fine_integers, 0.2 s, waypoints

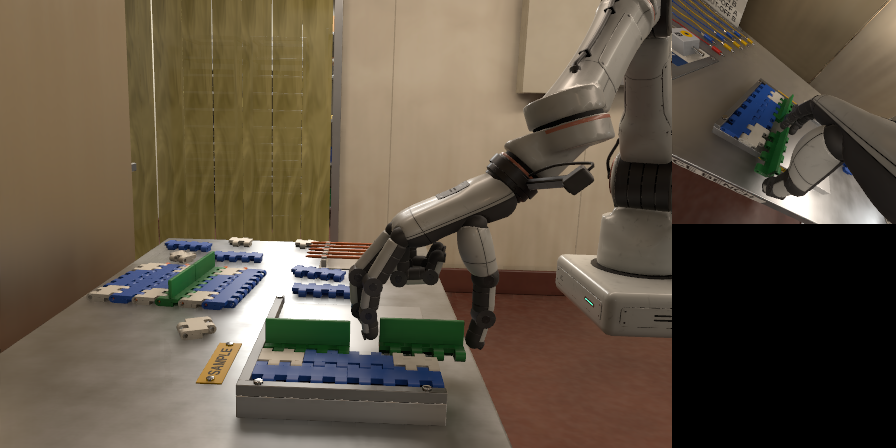R 529 503 56, 9 0 -100, 100 -1 9, 104, tips 21 4 177, 34 129 178, 9 129 178, -14 57 90, -31 56 83. Base. Camera 605 1213 315, 4 -98 -19, -100 -5 2
52891,50337,5564,21862,21647,910,10388,2106,381,17652,3396,12897,17790,906,12900,17806,-1388,5658,9031,-3056,5575,8298,0,0,0

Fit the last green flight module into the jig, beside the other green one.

53002,50055,5878,22160,20641,1437,10410,2113,312,17650,3399,12877,17791,906,12879,17805,-1388,5658,9331,-2956,5575,8498,-10,-11,-1
